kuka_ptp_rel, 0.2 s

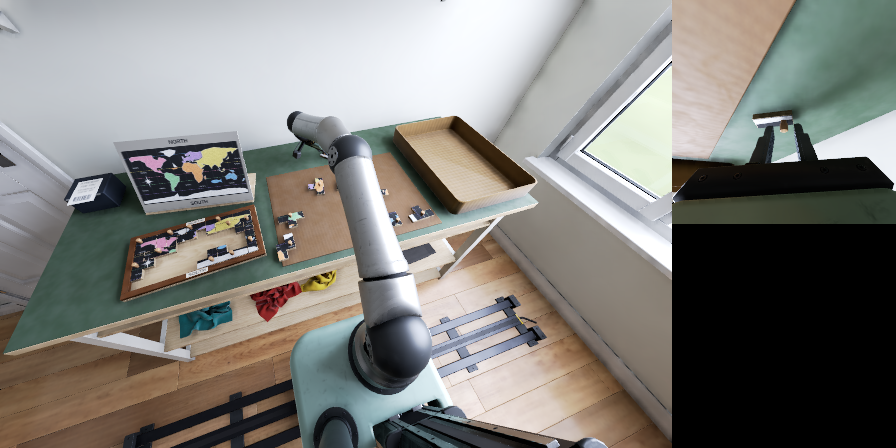R joints 7 65 24 49 -61 58 -99, 824 -67 36, 36 -45 -82, 78 63 0, 28. Torso joints 468. Base. Camera 4 128 631, 57 -18 -80, -30 -95 0

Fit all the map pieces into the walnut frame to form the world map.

PTP_REL {A1 0.00, A2 1.56, A3 -0.15, A4 -1.81, A5 0.05, A6 -0.24, A7 -0.75}
